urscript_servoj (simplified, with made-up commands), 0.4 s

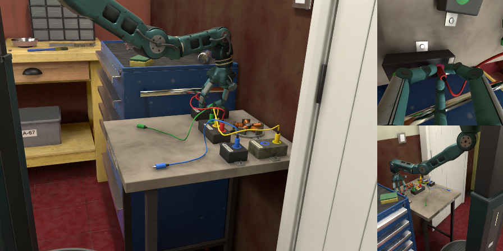R joints -30 50 49 -10 -87 -140, 520 277 854, -42 7 -91, -89 17 42, 20, tips 0 -16 151, 16 9 152, -17 10 153. Torso joints 650. Base. Camera 338 -949 1246, 9 93 -36, 100 -9 3
servoj([-0.5236, 0.8651, 0.8506, -0.1771, -1.5247, -2.4410])
rq_move(221)
set_thumb([0.000, -0.016, 0.151])
set_index([0.016, 0.009, 0.152])
set_middle([-0.017, 0.010, 0.153])
set_torso([0.650])
set_base([0.000, 0.000, 0.0000])

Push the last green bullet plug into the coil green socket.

servoj([-0.5226, 0.8664, 0.8320, -0.1772, -1.5073, -2.4389])
rq_move(216)
set_thumb([0.000, -0.020, 0.152])
set_index([0.017, 0.009, 0.152])
set_torso([0.663])
set_base([0.000, 0.000, -0.0003])
